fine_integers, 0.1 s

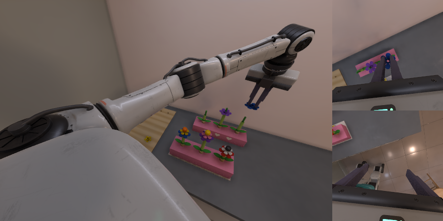R 366 -246 339, 0 0 -100, 0 -100 0, 128. L 686 148 250, 27 4 -96, 16 -99 0, 16. Base. Head 51 40. Camera 124 66 552, 48 60 -64, 78 -63 0
36560,-24592,33934,31415,-28,14,12800,68619,14812,24979,-30788,-2521,-4366,1593,0,0,0,8913,6929

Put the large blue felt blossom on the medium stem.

36553,-24600,33931,31419,-29,12,12800,68602,14824,24684,-30801,-2460,-4362,1418,0,-6,-3,8907,6930
